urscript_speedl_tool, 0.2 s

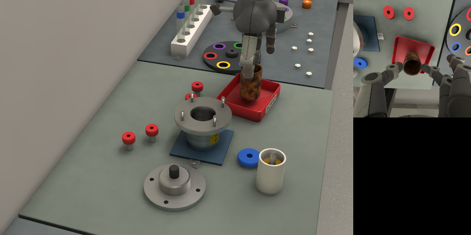R 166 600 990, 0 100 0, 31 0 95, 45, tips 0 -35 176, 30 95 176, 0 34 178, -30 98 175. Camera 711, -1 61 79, 100 2 0

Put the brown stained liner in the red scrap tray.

speedl(in_tool([0.002, 0.000, 0.059, 0.00, 0.00, 0.00]), a=5)
rq_move(204)
set_thumb([0.000, 0.000, 0.000])
set_index([0.000, 0.000, 0.000])
set_middle([0.000, 0.000, 0.000])
set_ring([0.000, 0.000, 0.000])
